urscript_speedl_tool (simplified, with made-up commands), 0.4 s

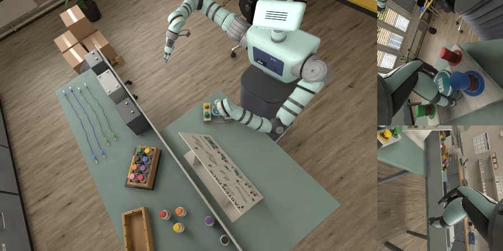R -281 831 869, -40 91 13, -32 0 -95, 25, tips 12 13 104, 13 65 105, 5 37 62. L -32 1054 621, -22 97 -5, 19 -1 -98, 44, tips 13 0 105, 13 -76 106, 5 -38 53. Base. Camera 1092, -17 88 45, 98 19 0

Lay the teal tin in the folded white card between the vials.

right: speedl(in_tool([0.000, 0.000, 0.000, 0.00, 0.00, 0.00]), a=5)
right: rq_move(175)
right: set_thumb([0.000, 0.000, 0.000])
right: set_index([0.000, 0.000, 0.000])
right: set_middle([0.000, 0.000, 0.000])
left: speedl(in_tool([0.006, -0.001, 0.025, 0.00, 0.00, 0.00]), a=5)
left: rq_move(165)
left: set_thumb([0.000, 0.000, 0.000])
left: set_index([0.000, 0.000, 0.000])
left: set_middle([0.000, 0.000, 0.000])
set_base([0.000, 0.000, 0.000])
